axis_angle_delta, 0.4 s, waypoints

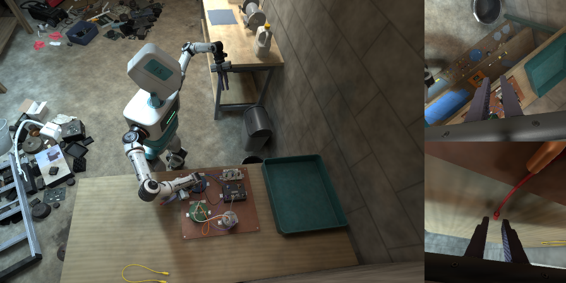R 286 -394 33, -53 -58 -62, 74 -67 0, 26. L 354 365 320, 45 -36 -82, 89 18 41, 20. Base. Camera 637 -676 1411, -16 49 -86, 92 39 6

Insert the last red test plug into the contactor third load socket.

right position: -0.6 -0.7 -1.6; rotation: 0.82 -0.19 -0.54 1.1
left position: 0.0 0.0 0.0; rotation: -0.18 0.95 0.27 0.1
base: 0.0 0.0 0.0
